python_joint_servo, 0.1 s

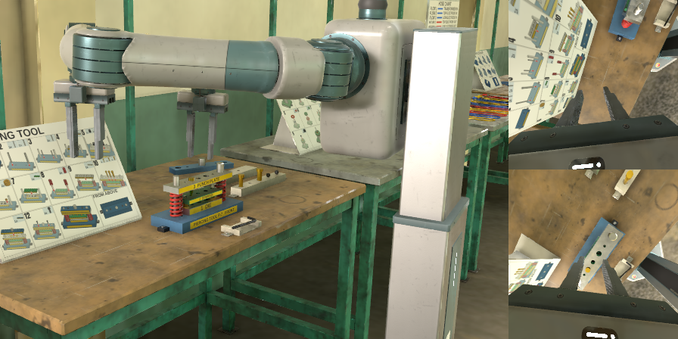R joints 83 20 -84 113 -97 95 -14, 512 -12 176, 4 1 -100, -96 -28 -4, 43. L joints 96 51 -92 100 94 -92 -25, 614 324 229, 0 0 -100, -96 -28 0, 49. Torso joints 736. Base. Camera -403 1490 579, 43 -87 -24, -89 -45 3
right.servo_j([1.448, 0.345, -1.464, 1.978, -1.693, 1.665, -0.239])
right.gripper.move(0.043)
left.servo_j([1.668, 0.893, -1.605, 1.746, 1.632, -1.601, -0.430])
left.gripper.move(0.049)
torso.move(0.736)
base.move(0.000, 0.000, 0.000)

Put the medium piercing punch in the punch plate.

right.servo_j([1.439, 0.540, -1.447, 2.068, -1.671, 1.662, -0.342])
